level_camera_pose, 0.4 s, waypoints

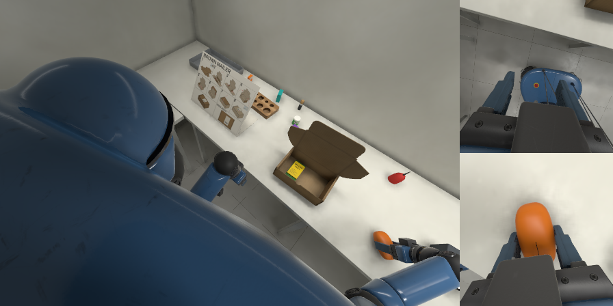R 636 812 31, -1 96 28, 100 0 2, 55. L 27 702 286, 17 97 19, 75 0 -67, 69. Base. Camera 841, 0 87 50, 100 0 0
R659703258499596528600500502055 L507675321517597519575500433069 B500500500

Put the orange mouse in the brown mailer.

R658685258500596528600500501052
